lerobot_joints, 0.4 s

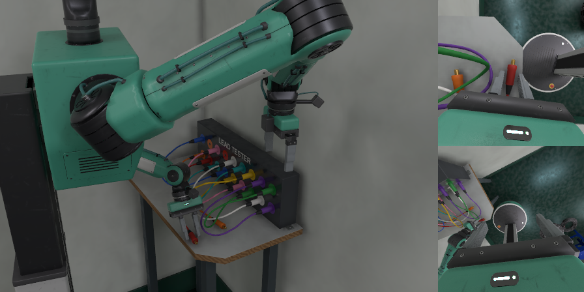R joints 124 26 -128 117 -69 59 -106, 489 -108 1221, 0 0 -100, 0 -100 0, 110. L joints -11 38 -34 111 41 -59 -53, 328 178 820, 10 -42 -90, -99 -8 -7, 30. Torso joints 859. Base. Camera 21 -1059 1738, 28 86 -42, 95 -31 0
{"right_j1.pos": 124.1, "right_j2.pos": 26.2, "right_j3.pos": -128.5, "right_j4.pos": 116.7, "right_j5.pos": -69.2, "right_j6.pos": 59.2, "right_j7.pos": -105.8, "right_grip.pos": 100, "left_j1.pos": -11.5, "left_j2.pos": 37.9, "left_j3.pos": -33.6, "left_j4.pos": 110.6, "left_j5.pos": 40.9, "left_j6.pos": -59.0, "left_j7.pos": -53.3, "left_grip.pos": 28, "t1.pos": 859.0, "forward.pos": 0.0, "left.pos": 0.0, "turn_left.pos": 0.0}

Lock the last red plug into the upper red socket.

{"right_j1.pos": 124.1, "right_j2.pos": 26.2, "right_j3.pos": -128.5, "right_j4.pos": 116.7, "right_j5.pos": -69.2, "right_j6.pos": 59.2, "right_j7.pos": -105.8, "right_grip.pos": 100, "left_j1.pos": -11.4, "left_j2.pos": 37.7, "left_j3.pos": -33.7, "left_j4.pos": 110.2, "left_j5.pos": 40.8, "left_j6.pos": -58.7, "left_j7.pos": -53.4, "left_grip.pos": 0, "t1.pos": 859.0, "forward.pos": 0.1, "left.pos": 0.0, "turn_left.pos": 0.0}
